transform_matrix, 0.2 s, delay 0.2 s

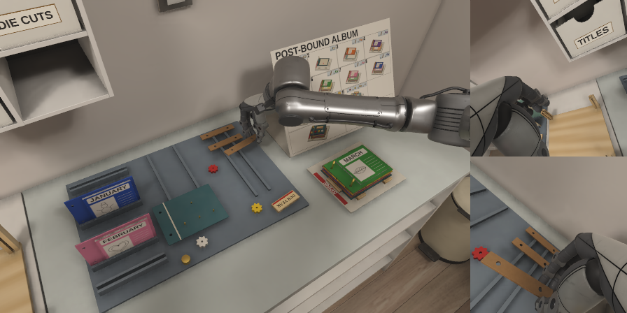R 613 -424 864, -11 8 -99, 95 -27 -13, 16, tips 16 33 134, 25 65 136, 6 66 135, -12 59 131. L 673 250 1166, 0 0 -100, -100 0 0, 104, tips 9 10 133, 25 -112 135, 7 -113 135, -11 -113 131. Base. Camera 280 118 1473, 40 -54 -74, -81 -59 0
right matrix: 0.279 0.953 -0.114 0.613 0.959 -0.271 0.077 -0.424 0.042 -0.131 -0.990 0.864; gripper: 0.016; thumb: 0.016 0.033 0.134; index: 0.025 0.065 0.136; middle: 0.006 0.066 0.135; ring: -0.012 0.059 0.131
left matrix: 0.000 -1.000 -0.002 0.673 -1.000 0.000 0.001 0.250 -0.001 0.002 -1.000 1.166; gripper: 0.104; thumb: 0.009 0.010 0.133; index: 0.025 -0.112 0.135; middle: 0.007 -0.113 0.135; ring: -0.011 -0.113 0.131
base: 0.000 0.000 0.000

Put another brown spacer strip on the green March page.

right matrix: 0.083 0.913 -0.399 0.551 0.980 -0.004 0.197 -0.413 0.178 -0.407 -0.896 0.922; gripper: 0.001; thumb: 0.016 0.041 0.133; index: 0.024 0.060 0.135; middle: 0.006 0.064 0.134
left matrix: 0.000 -1.000 -0.001 0.673 -1.000 0.000 0.000 0.250 0.000 0.001 -1.000 1.166
